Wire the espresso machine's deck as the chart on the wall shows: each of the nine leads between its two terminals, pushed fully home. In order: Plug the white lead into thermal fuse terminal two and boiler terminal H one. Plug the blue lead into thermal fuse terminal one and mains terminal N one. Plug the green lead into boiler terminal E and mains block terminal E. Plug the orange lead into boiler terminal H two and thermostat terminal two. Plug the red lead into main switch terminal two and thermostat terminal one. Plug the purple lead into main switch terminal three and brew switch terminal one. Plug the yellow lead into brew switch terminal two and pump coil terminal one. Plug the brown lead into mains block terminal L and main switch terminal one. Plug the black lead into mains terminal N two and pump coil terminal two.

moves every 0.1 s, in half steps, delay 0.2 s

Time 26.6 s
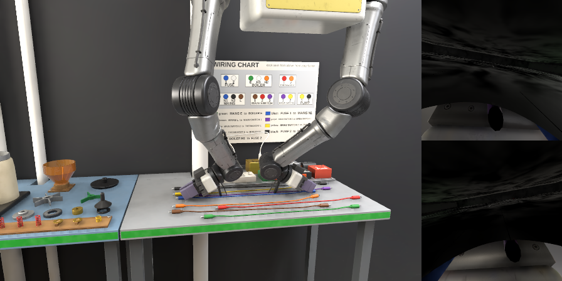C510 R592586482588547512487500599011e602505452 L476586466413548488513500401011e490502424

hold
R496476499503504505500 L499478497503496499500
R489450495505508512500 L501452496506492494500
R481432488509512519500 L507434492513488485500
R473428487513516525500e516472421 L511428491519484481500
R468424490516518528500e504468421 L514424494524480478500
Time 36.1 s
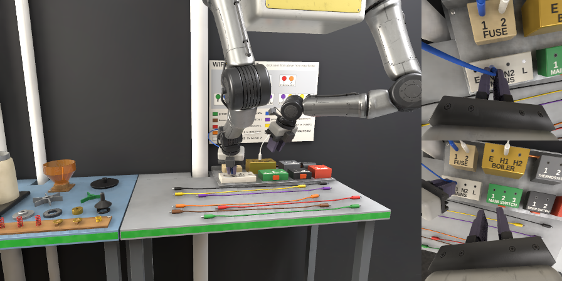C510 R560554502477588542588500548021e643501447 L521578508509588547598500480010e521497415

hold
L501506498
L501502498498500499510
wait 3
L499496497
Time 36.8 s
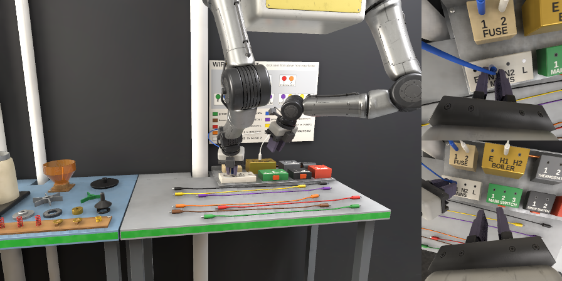C510 R560554502477588542588500548021e643501447 L521579508509588547598500480020e520497415

L495486477
R501502498499500497505 L491476449497502501500
R509508486496494492500 L485470420494504506500
R517514474492490485500 L484472409490508512505
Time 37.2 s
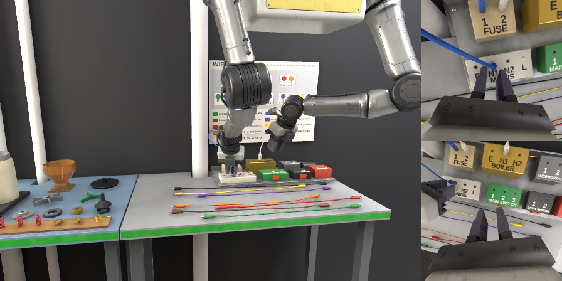C510 R560554502478588542588500548021e643501447 L521577505509588547598500480020e520496413

R527518460488486477500 L488484419484514516500
R531520453486482472500e510498503 L489498434479518521500
R536520453484480470500e511498505 L489502446476518524500
R540518454485480468500e508498502 L491500447475518526500
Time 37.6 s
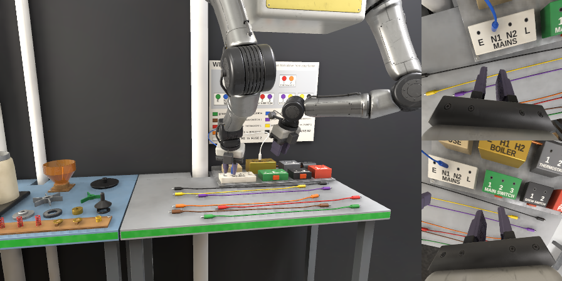C510 R564557496486593534583493555026e644501447 L518572487504592538596507472024e519488400

R540516452485480468500e505498497 L488498446475518526500
R540514452484482470500e505498497 L485496447476518524500
R541510456484482470500 L484492449476520524500e519484487
R543506457485480468500 L484490449476520524500e519482487
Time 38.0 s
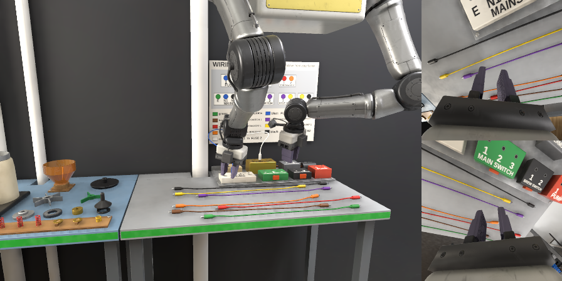C510 R573561484505597522570481569026e646500447 L515572475489598519588518456025e523484396

R542504459485480468500 L484486451475518526500e514482488
R544500461484482470500 L483484453475518526500e510484487
R543498463484482470500 L483480455476518524500e509484486
R543496463484480470500 L481478454476518524500e507482485
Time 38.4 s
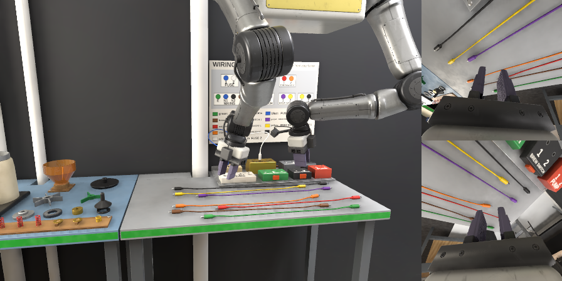C510 R582562476525596513554475580026e647500447 L511569464473596504576524440025e526480394

R542494465485480468500 L480476456478520524500e506484487
R542494467485480468500 L480478458477520526500
R544498468485482468500 L480482458475518526500
R542502467484482470500 L480490458476518524500
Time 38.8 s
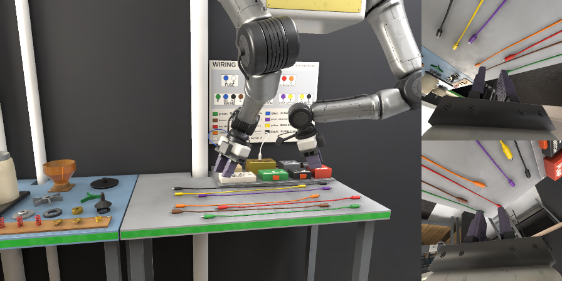C510 R592561468544589508536474590026e648499447 L507564455456590494562525426025e528477390

R542508467484482470500 L481498459476520524500
R540514466484480470500e489494476 L481504459475520526500
R539520468485480468500e478490457 L483512461475518526500
R538526466485480468500e473490454 L483522459478518524500
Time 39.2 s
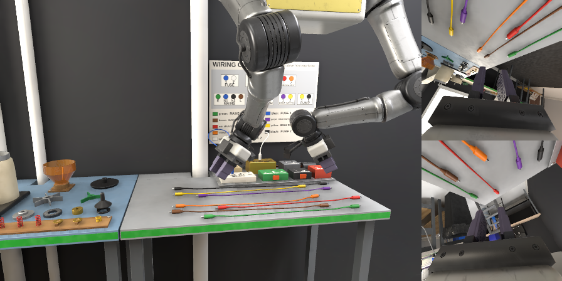C510 R599562462560580506520478596026e648499446 L504563447442580486549521415025e527475389

R535532467486482471500e468492461 L483530459478518524500
R535536467486482471500e465494464 L485534460476518524500
R533538468484480470500e458496468 L488538465476518524500
R530536472486480471500e454498473 L489538467476518524500
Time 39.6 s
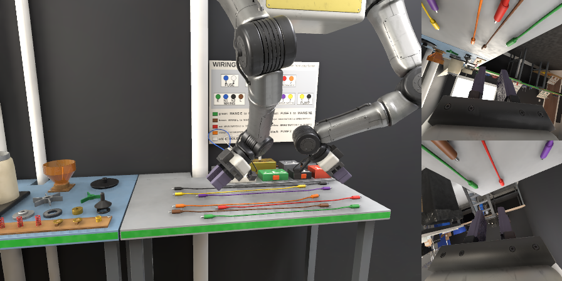C510 R608569454577563508500488599026e641497436 L500569437424563483531512406025e526479392

R525530474487484475500e457498478 L492532472479516521500
R519524481489488480500e464500487 L494524479484512516500
R509514490495492490500e479500493 L497512489491508508500
L499504497
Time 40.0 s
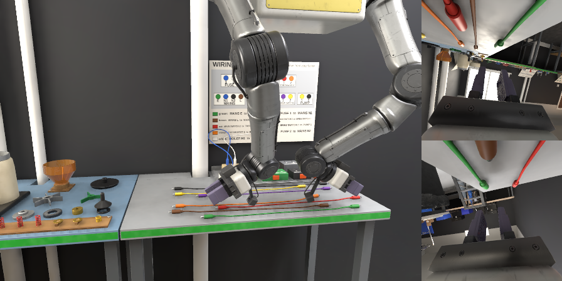C510 R614575449586549512488498599026e634497432 L498575432414549484520502402025e524483396

R500500500500500500500
hold
hold
R499524504500500500491e475504499 L499524502500502500491
R498548506e458510508 L499548504500506500500
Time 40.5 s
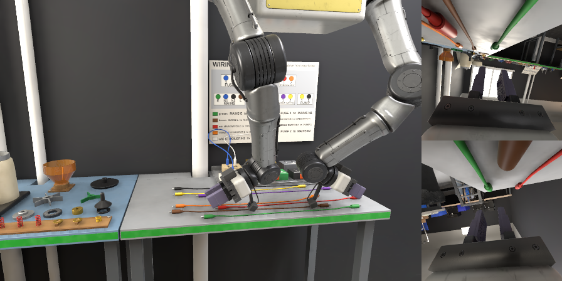C510 R614576449587547513485500599026e631497431 L498576431413547485518500402025e524485398

R496550505e459514518 L498550506
R496536505 L499536502500502500500
R500520500 L502520501
L500508500
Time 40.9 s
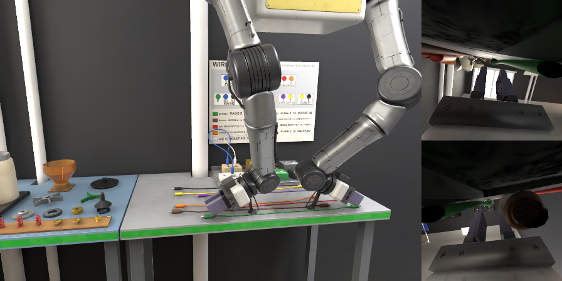C510 R614584449588546513485500599026e624499433 L497583432412547487515500401017e523489403

hold
R501500504500500500483 L501500503500500500483
hold
R501500498
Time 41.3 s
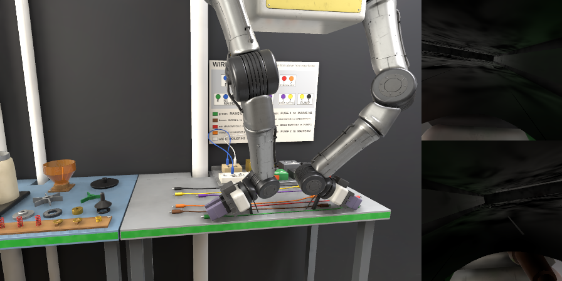C510 R614586450587547513485500599017e623500435 L498586432413547487515500401016e523491405

hold
hold
hold
R496476499503504505500 L501476498503498497500
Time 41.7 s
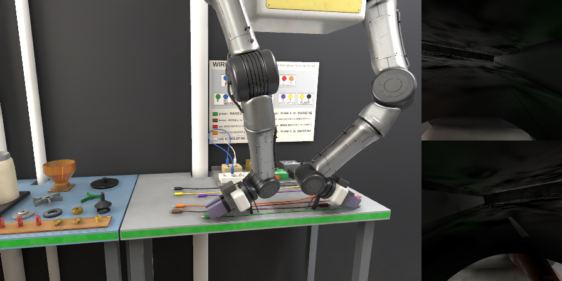C510 R614586450587547513485500599011e623500435 L498586432412547487515500401010e523491405

R491450495505506510500 L503452497507494492500
R485434487509512518500 L511436491514488483500
R479428485513516525500e535452429 L515430492521484479500
R474424490516520530500e530446425 L516426495524482478500
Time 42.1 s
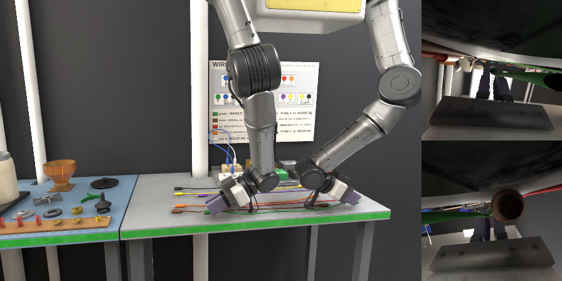C510 R613581449586550512488498599011e627497431 L498581432414550486517502401010e523487400

R471424493516520530500 L518426497522482477500
R469430507516518528500 L518432508522482476500
R462438520516518528500 L517442520524480476500
R456452539516520530500 L513454531524480478500
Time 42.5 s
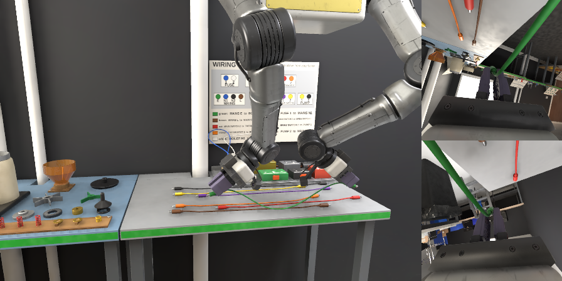C510 R608566447575566507503487599011e634488418 L502566430426565485530513406010e525473386

R450464558516520530500 L511464545524482478500
R448478580516520530500 L509476559522482476500
R444486592516520530500 L504484568522482476500
R442490597516518530500 L503488576522480476500
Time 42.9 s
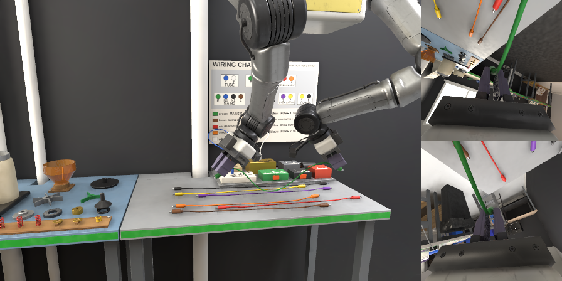C510 R598555456558581506522478595011e633485415 L505555438442581489548523415010e526465381

R442488599516518530500 L505488579522482476500
R441488601514518529500 L505488579522482477500
R443486602514518528500 L503488578522482477500
R446484600514516528500 L503486578522482477500
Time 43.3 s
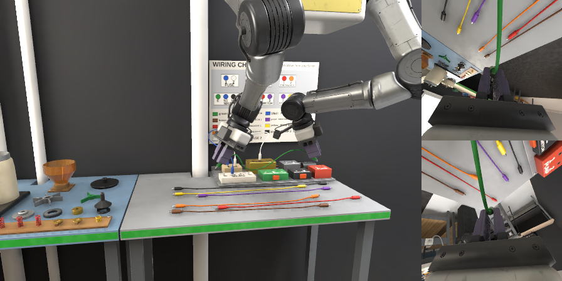C510 R587553474542590508538474589011e628490419 L506552452457590495562525425010e527469384

R446480600514516528500 L503482578521484479500
R446478600513516527500 L503480576521484479500
R446478600513516525500 L503478578519484479500
R446476600513518525500e465528566 L501478576519484479500
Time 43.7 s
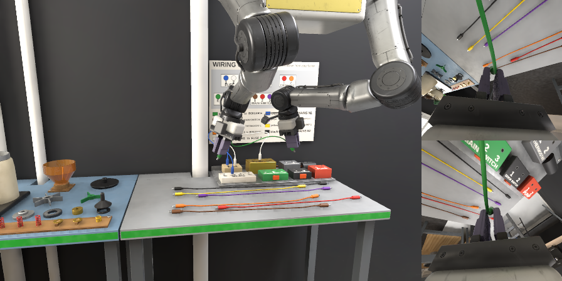C510 R574549498522596514556476579011e615498431 L507549471473596506576525440010e527479392

R448474601514518528500e469526572 L501478578519484481500
R450476600514516528500 L501480578521484479500e487538540
R449484589514516528500 L503486576522482477500e463540537
R450504566514518529500e482510538 L506508563522482477500e468530528
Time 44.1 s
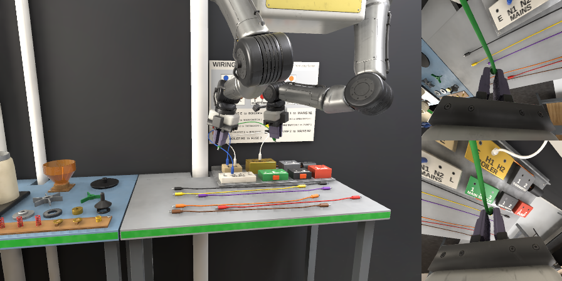C510 R564544517508598520568480570011e609502442 L507545485485598516585521451010e527484398

R456526539516520530500e500504515 L512534550522482476500
R471552506514518529500e509496484 L523564528522482476500
R475568480514516528500e513490464 L524586510522482477500
R480576471513516525500 L524600497521484479500
